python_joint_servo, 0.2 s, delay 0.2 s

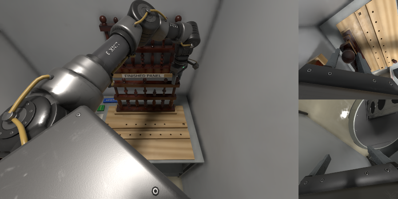R joints -33 28 -39 77 2 -35 46, 10 -299 622, 1 2 -100, 1 100 2, 110. L joints 102 17 -129 59 -65 27 40, 661 281 1112, 0 0 -100, -100 7 0, 48. Torso joints 917. Base. Head 39 50. Camera 110 49 1609, 50 41 -77, 63 -78 0
right.servo_j([-0.569, 0.484, -0.676, 1.351, 0.029, -0.603, 0.801])
right.gripper.move(0.110)
left.servo_j([1.786, 0.299, -2.245, 1.035, -1.133, 0.475, 0.698])
left.gripper.move(0.048)
torso.move(0.917)
base.move(0.000, 0.000, 0.000)
head.move(0.682, 0.871)

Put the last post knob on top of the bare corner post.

right.servo_j([-0.569, 0.484, -0.676, 1.350, 0.029, -0.602, 0.801])
left.servo_j([1.835, 0.310, -2.203, 1.063, -1.203, 0.477, 0.796])
left.gripper.move(0.051)
head.move(0.681, 0.871)
